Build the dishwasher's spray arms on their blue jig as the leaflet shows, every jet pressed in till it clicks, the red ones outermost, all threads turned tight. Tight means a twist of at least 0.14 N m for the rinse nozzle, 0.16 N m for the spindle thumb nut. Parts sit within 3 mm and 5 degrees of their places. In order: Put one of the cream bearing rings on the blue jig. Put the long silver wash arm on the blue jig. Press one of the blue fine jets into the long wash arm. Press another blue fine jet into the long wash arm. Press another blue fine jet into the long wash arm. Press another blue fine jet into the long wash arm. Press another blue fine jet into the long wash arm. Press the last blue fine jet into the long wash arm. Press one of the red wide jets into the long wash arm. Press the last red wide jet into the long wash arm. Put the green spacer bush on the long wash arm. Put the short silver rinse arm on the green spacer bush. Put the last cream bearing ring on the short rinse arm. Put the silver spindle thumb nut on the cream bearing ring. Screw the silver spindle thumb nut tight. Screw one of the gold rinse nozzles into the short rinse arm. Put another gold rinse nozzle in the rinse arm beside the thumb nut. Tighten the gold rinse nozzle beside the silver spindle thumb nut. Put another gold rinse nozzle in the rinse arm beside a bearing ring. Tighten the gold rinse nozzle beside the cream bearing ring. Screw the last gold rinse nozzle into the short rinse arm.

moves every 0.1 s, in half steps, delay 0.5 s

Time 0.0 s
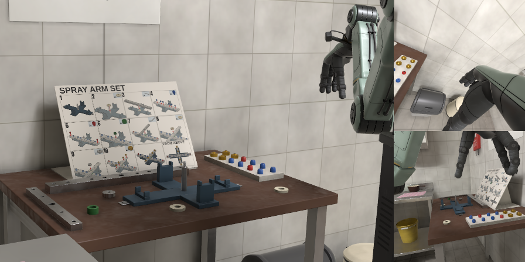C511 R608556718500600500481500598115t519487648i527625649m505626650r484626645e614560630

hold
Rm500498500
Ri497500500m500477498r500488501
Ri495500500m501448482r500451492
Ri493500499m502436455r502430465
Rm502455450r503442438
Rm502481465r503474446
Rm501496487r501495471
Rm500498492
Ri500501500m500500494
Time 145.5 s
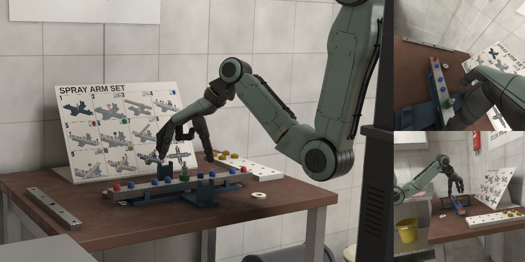C511 R495592644499600500403499524115t520487648i530620651m508625649r487549579e578579590

hold
hold
hold
R481504490500494500500t500505501i501503499m500498500
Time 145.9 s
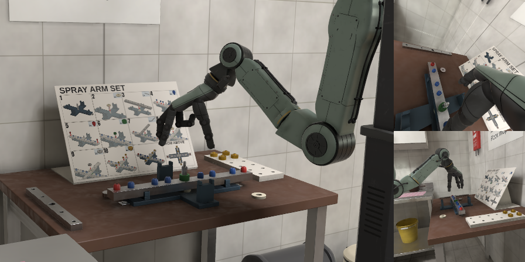C511 R494584644499600500403499524115t520487648i530620651m508625649r487549579e578569590

R457508478500488500500t500508501i501499499m500495500
R432514466500480500500t499511501i500496499m500492500
R416518456500474500500t499511500i500494498m500490500
R407522452500472500500t500511500i500495498m500489500
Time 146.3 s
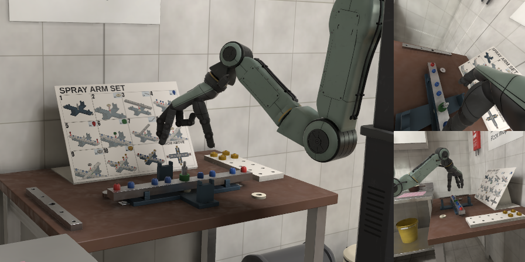C511 R494583644499600500403499524115t520487648i530620651m508625649r487549579e579568589

R404520451501472502500t500510500i500494499m500489500
R406520450499472503500t500510500i500492500m500489500
R406520450499472503500t500511500i500490500m500490500
R404520451499472503500t500511500i500490500m500489500
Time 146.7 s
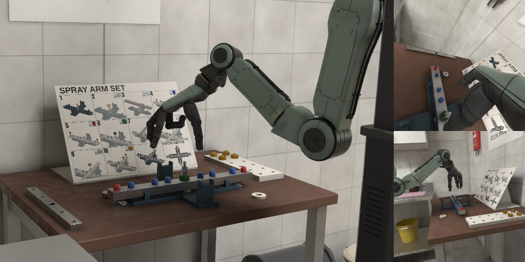C511 R486585640500600500401500515104t520496649i531617652m508620649r487549579e575568591

R403520449499472503500t500510500i500490500m500489500
R403522449499472503500t500509500i500489500m500489500
R403520449499472503500t500508500i500489500m500489500
R407520452501472502500t500501500i500490500m500496500
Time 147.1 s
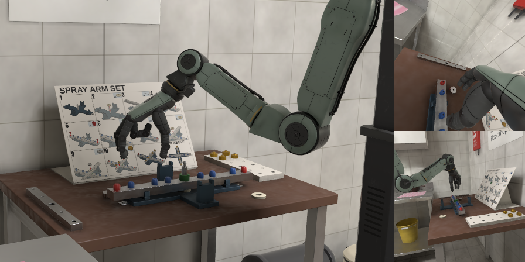C511 R465590629501600500400501494079t519509649i530608650m508606649r487549579e563565595

R410518453499472503500t500502500i500495500m500496500
R417516458499476503500t500500499i500501500m501500500
R426516462500478504500t500505499i500499500m500497500r500500499
R440518468500482504500t500501500m500499500r500500501
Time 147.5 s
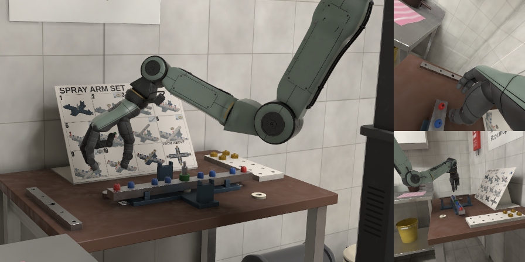C511 R444595618501600500404501472053t519522649i530594650m508592649r487549579e548559598

R460520480499488503500t500501500i500499500r500500501
R479518491t500506499i500497499m500497499r500500498
R492510497t500499500i500501500m500501500r500499500
R498502501501500502500t500503500i500498500m500499500r500500499
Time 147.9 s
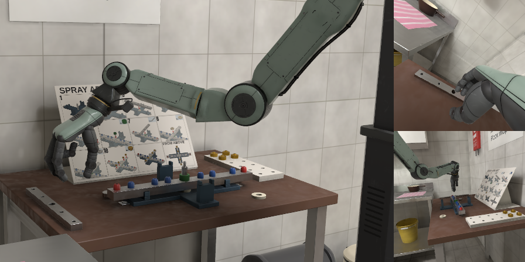C511 R424599608501600500412501453042t520525649i530586650m508586649r487549579e530549599

Rt500497501i500501501m500501501r500500501
hold
Rr500500501
hold
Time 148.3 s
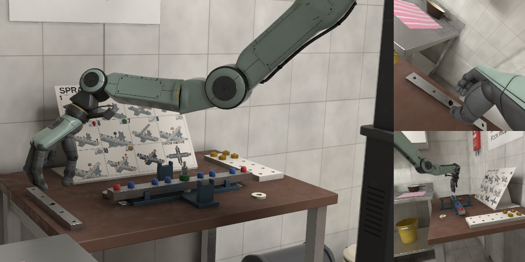C511 R415604603500600500417500445037t520528648i530585650m508584649r487549579e519541600

hold
R500516500
R498532501
R498544501
R496546500
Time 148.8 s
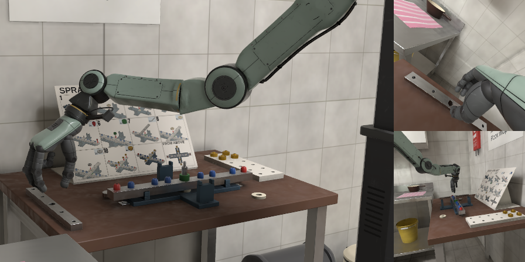C511 R414604603500600501417500445038t519527649i530585650m508584650r487548580e519541600

R500540500
R500528500
R500514500
hold
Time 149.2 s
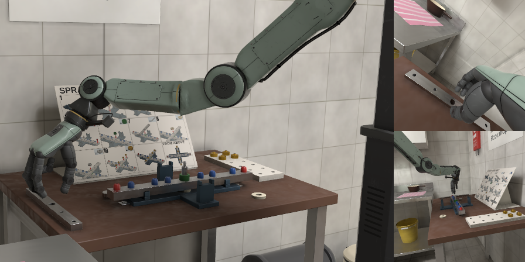C511 R414609603500600501417500445038t519527649i530585650m508584650r487548580e519540600

hold
Rt500502500i500497500m500498500
Rt500505500i500494500m500495500
Rt500505500i500494500m500495500
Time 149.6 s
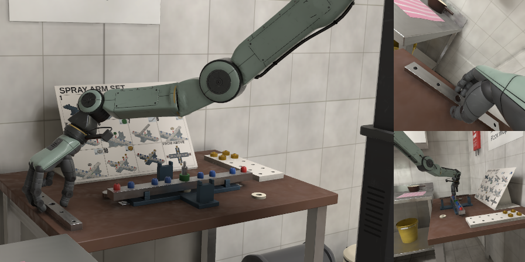C511 R414617603500600500417500445039t520527649i530585650m508584650r487548580e516537601

Rt500505500i500494500m500495500
Rt500504500i500498500m500495500
Rt500504500m500495500
Rt500505499i500495499m500497499
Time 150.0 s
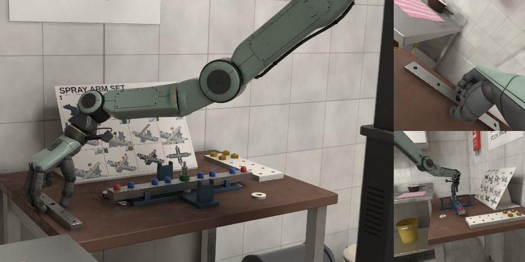C511 R414617603500600501417500445036t520528649i530583650m508583650r487548580e516537601

Rt501517495i499489497m500492496r500500497
Rt503528490i498484495m499487494r500500496
Rt503531488i498483494m499485493
Rt503532488i498482494m499484493r500500497
Rr500500497
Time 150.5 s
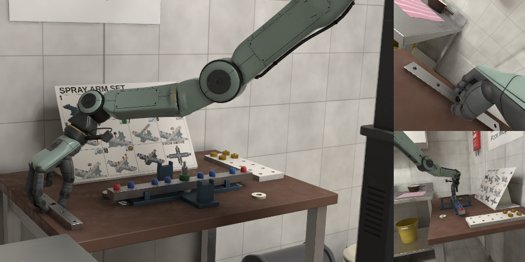C511 R414617603499600501417500445026t520533649i531579651m508578651r487548580e516537601

Ri497482494r500500497
Rr500501497
Rr500501497
R500496500
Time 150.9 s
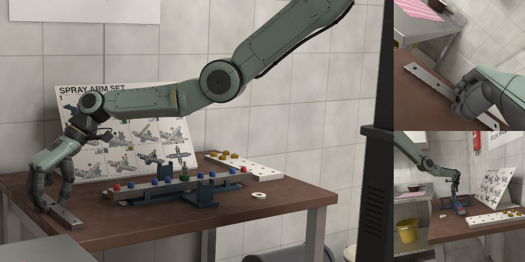C511 R414617603500600501417500445022t520536648i531577650m508577650r487548576e516537601

R500478500r500501497
R504458503
R525454514
R549460524r500502498
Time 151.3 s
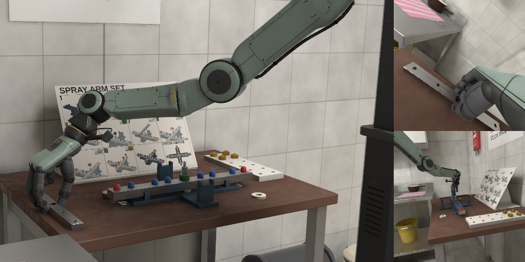C511 R414617603500600500417500445022t520536648i531576650m508576650r487549572e516537601

R564466532
R575468540
R587472545
R592472546
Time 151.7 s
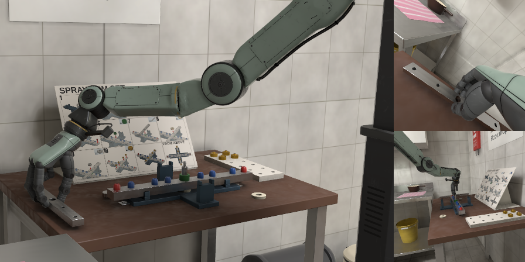C511 R414613603499600501417500445022t520536648i531576650m508577650r487550569e518539600

R595470547
R595470547498500496500
R594470550
R594470550
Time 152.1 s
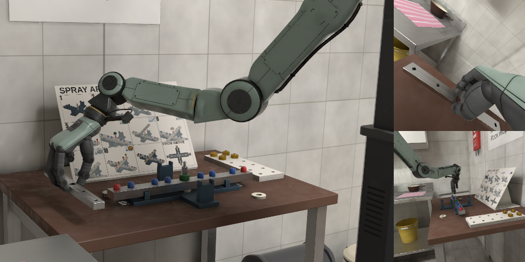C511 R427605610499600501417499445022t519536648i531576650m508577650r487552567e531550601

R593470548499500498500
R596472549
R596470549
R594470550
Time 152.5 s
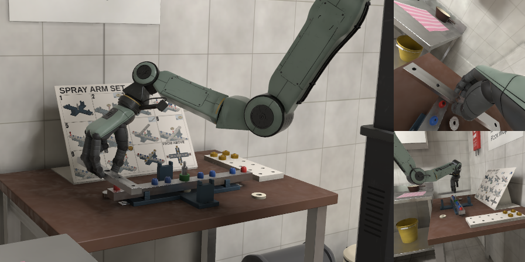C511 R447598620499600500416499445022t519536648i531576650m508577650r487552567e546558602

R593472548
R590478546
R574490538
R542514523t505532488
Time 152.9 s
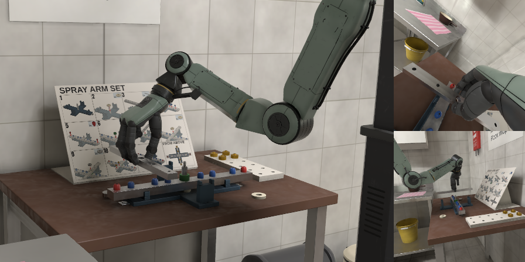C511 R468592630498600500416499445022t519535648i531576650m508577650r487552567e557562603

R514530509
R500522500
hold
R500498500
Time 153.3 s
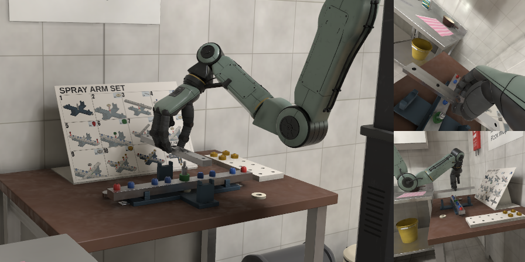C511 R489586641498600500416499445022t519535648i531576650m508577650r487552567e566564604

hold
R501498502500502500500
hold
hold
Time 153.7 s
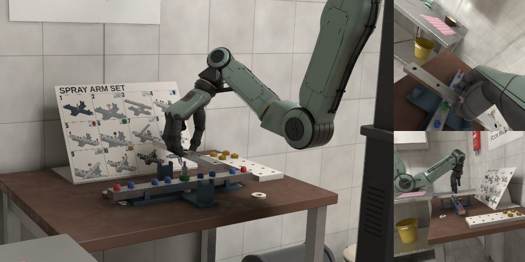C511 R494590644499600500416499445022t520535648i531576650m508576650r487552567e568565604

R498510496
R499524494
R500530496
R499532498502500499500
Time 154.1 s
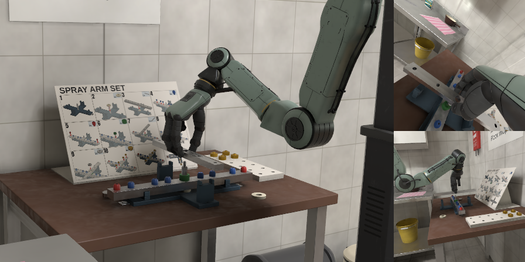C511 R494590644499600500416499446022t520535648i531576650m508576650r487552567e568565604

R500526500
R502518499
hold
R500500500
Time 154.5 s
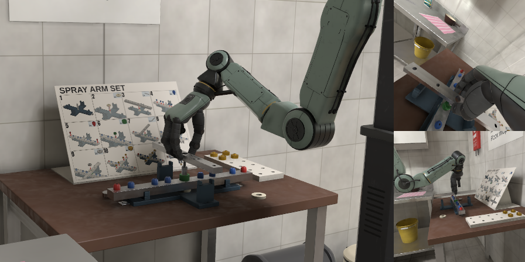C511 R494593643500600500416500446022t520535648i531576650m508576650r487552567e569565603

hold
hold
hold
hold
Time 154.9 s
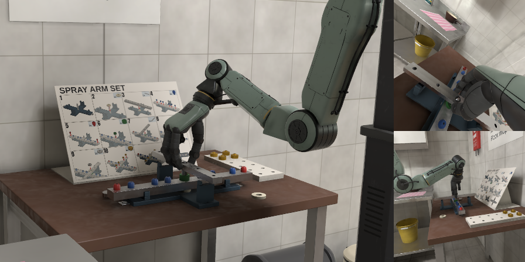C511 R494599643500600500416500446022t520535648i531576650m508576650r487552567e570565601

R501500497
R501506497
R500512500
R500516500
R500518500
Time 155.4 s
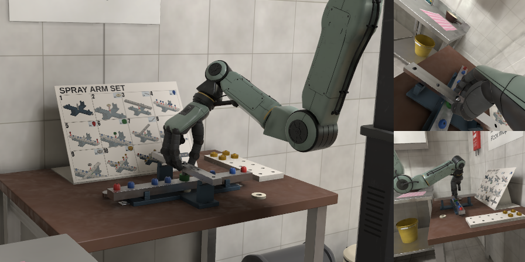C511 R494599643500600501416500446022t520535648i531576650m508576650r487552567e570565601

R502514499
hold
R500514500
hold
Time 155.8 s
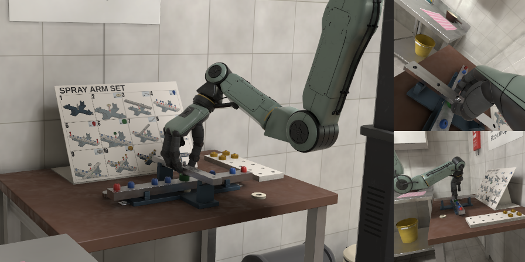C511 R494601643500600500416500446022t520535648i531576650m508576650r487552567e570566601

R502512499
R500504500
R500496500
R500488500
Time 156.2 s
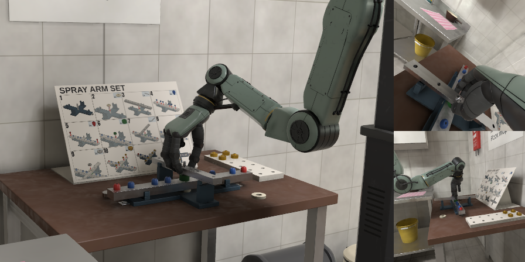C511 R494601643499600501416500446022t520535648i531576650m508576649r487552567e570566600

R502482499
R502486499
hold
hold
Rm499486494
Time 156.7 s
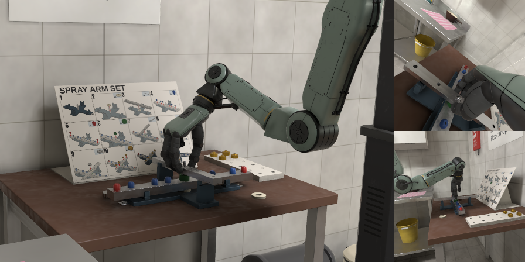C511 R494601643500600500416500446022t520535648i531576650m508576649r487552567e570566601

hold
hold
R499498498501498502500
R497500499
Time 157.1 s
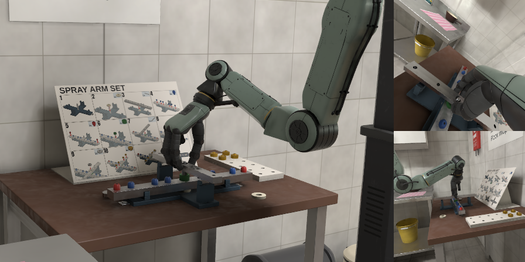C511 R494599643500600501416500446022t520535648i531576650m508576649r487552567e570566601

R498506501503498501500
R498512501
R499518498
R499518498
R499512498
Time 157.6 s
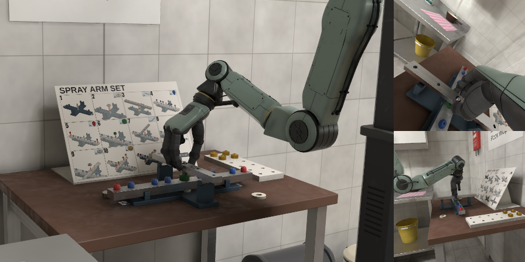C511 R494599643499600501416500445022t520535648i531576650m508576649r487552567e570566601

hold
hold
R500504500t501517495i499491497m500493497
Rt500501500i500500501m500499500
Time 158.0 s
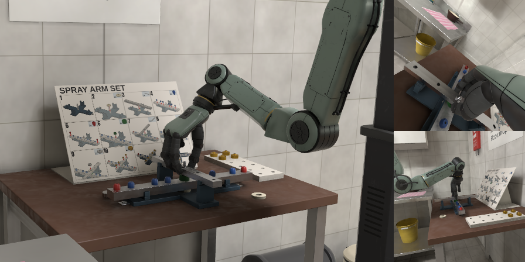C511 R494602643499600502417500445022t520535648i531576650m508576649r487552567e571566600

Rt500499500i500501500m500501500
hold
Rt500500499i500501500m500501500
Ri500501500m500501500
Rt500496500i500505500m500505500r500500501
Rt500493500i500507499m500507500r500498505
Rt500494500r500498506
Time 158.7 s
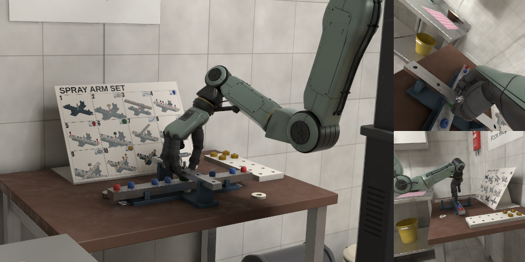C511 R493603643499600502417500445025t520533649i531577651m508577650r487552567e571566600

Rt500498500i500502500r500499506
Rr500499506
Rr500499506
R500494500r500498505
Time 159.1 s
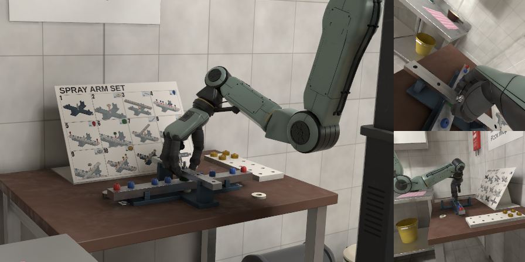C511 R493603643499600502417500445029t520532648i531579650m508579650r487552567e571566600

R500484500t499501500
R500478500
R500478500
R500484500
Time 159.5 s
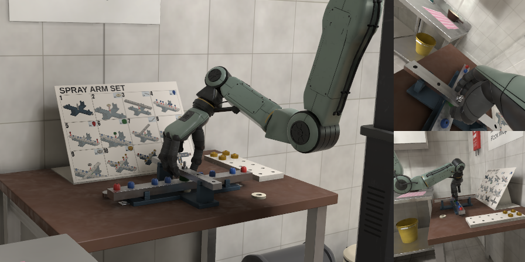C511 R493603643499600502417500445039t520527648i531585650m509585650r487550575e571566600

hold
hold
hold
Rt500499501i499502501m500499500
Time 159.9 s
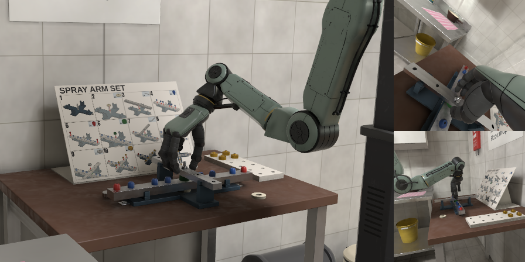C511 R494600643499600502417500445038t519528648i531584650m509585650r487548580e571566600

Rt500490502i498512502m499490496
Rt500476502i496526502m498472473
Rt501470500i493529499m499471455
Rt501471497i492524496m500483454
Rt500481497i493516496m501497472
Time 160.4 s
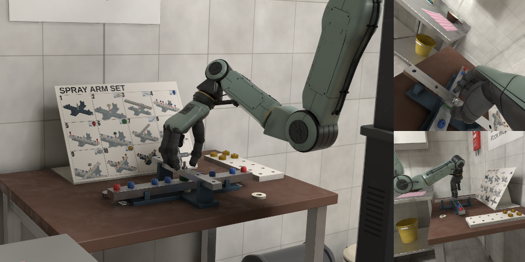C511 R494598643499600502417500445038t519528648i531584650m509585650r487548580e570566601

Rm501498489
Rm501499493
hold
R502488499t500508501i500496501
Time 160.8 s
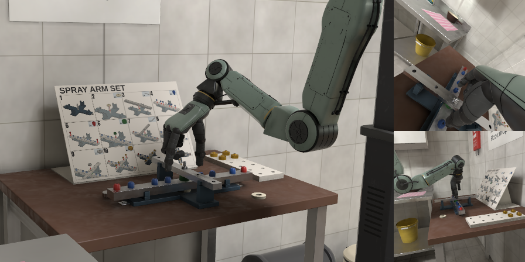C511 R494598643499600502417500445064t520501650i525613652m507555612r487548580e570566601

R509468500500502500500t500512501i500493502
R533466503498506501500t500513501i500491501
R568482505498510501500t500511500i500490500
R593500505499516498500t500510500i500490500
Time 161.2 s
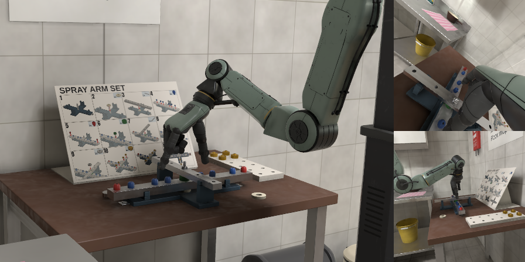C511 R494598643499600502417500445083t519487647i520626648m508553591r487548580e570566601

R605512506499518498500t500509499i500490500
R607520505499518498500t500510493i499490499
R607522505499516498500t501512485i500490493
R607520507498516496500t502510484i501490488
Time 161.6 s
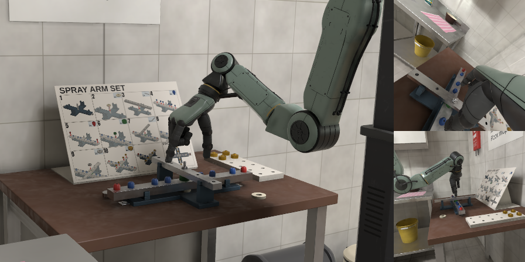C511 R499593643498600502415500447065t519500649i520616650m508553590r487548580e571566600

R607520507498518496500i502491484
R598530505498516496500t501503494i501496492
R579546504500512496500i501497493
R551554503501508497500t500504498i500499502m500500499r500500499
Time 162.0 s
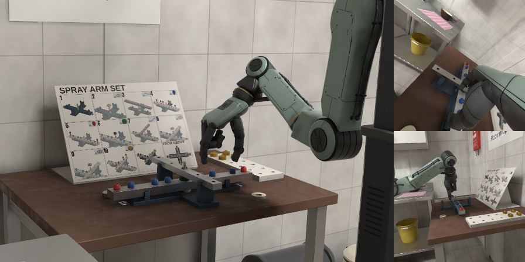C511 R521595644498600501409499459045t520514645i519602649m508553590r487548580e582568591

R521550500t500500499i500499498m499500500r500501500
R504536500t499500502i500498499
R500516500t500504501i501493497m500500497r500501498
Rt500499499i500500498m501500500r500499500
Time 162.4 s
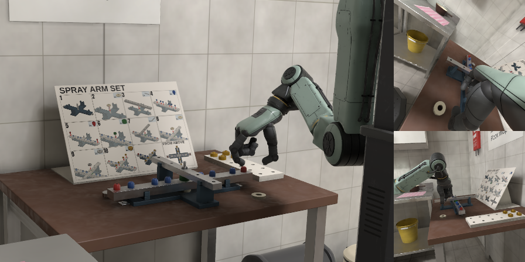C511 R543601646498600500405498470031t522522630i521592634m508553590r487548580e588569581

R500500500t501502498i501499498r500499500
Rt501497499i500503500m500500502r500500501
Ri500502500
Rt500498500
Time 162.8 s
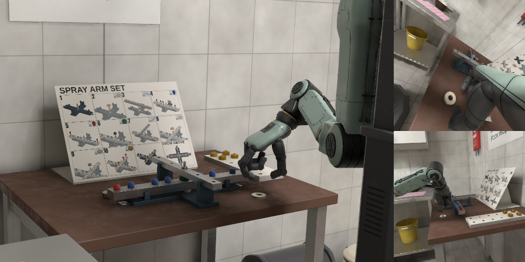C511 R548610646499600500404499473028t521524630i522589632m507553589r487549580e588569576

hold
hold
R493492490499500498500
R485486485
R486496487
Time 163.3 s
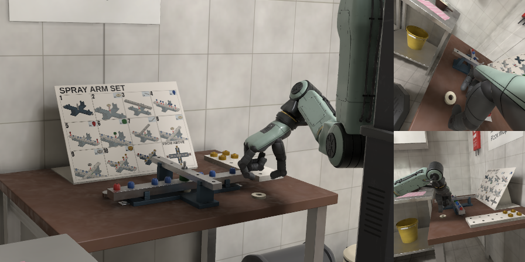C511 R548610646500600500404500473029t522523629i522589630m508553590r487549579e588569576

R492510493
R498510496
hold
hold
hold
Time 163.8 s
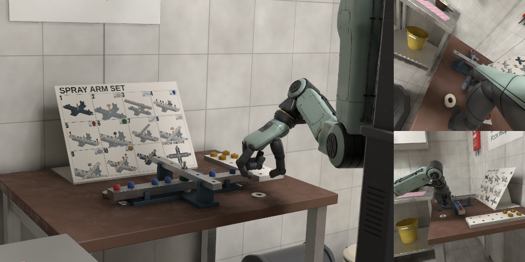C511 R546609644500600500404500473029t522523629i522590630m508553590r487549579e589569575

R500502500
hold
hold
hold
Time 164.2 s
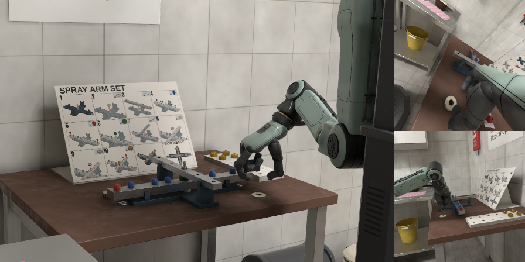C511 R545610643500600500404500473029t522523629i522590630m508553590r487549579e589569574

R500514500
R500530500
R500542500
R500546500
R500540500
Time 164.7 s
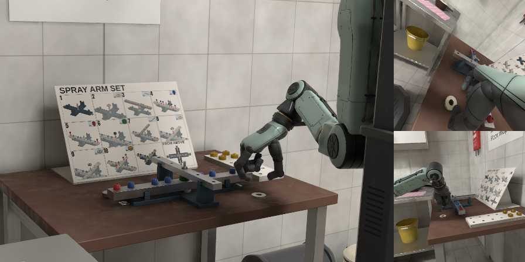C511 R545610643500600500404500473029t522523629i522590630m508553590r487549579e589569574

R500528500
R500514500
hold
hold
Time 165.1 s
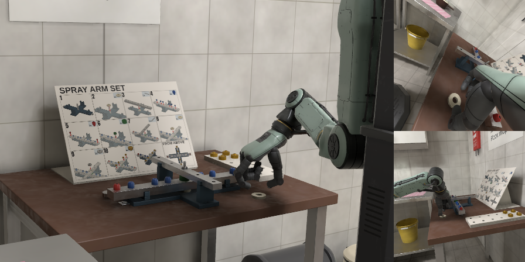C511 R545617643500600500404500473029t522523629i522590630m508553590r487549579e589569573

Rt500503500i500497501
Rt500504500i500496501
Rt500505500i500496501
Rt500504500i500496501
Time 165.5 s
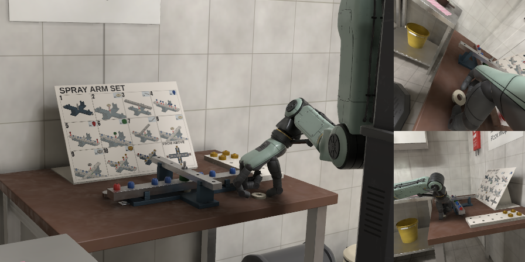C511 R545622643500600500404500473029t522523629i522589630m508553590r487549579e589569573

Rt500503500i500496501
Rt500502500i500496501
Rt500499500i500499500
Rt500502499i500497499m500500498r500500498
Rt501505498i501495498m500499496r500500496
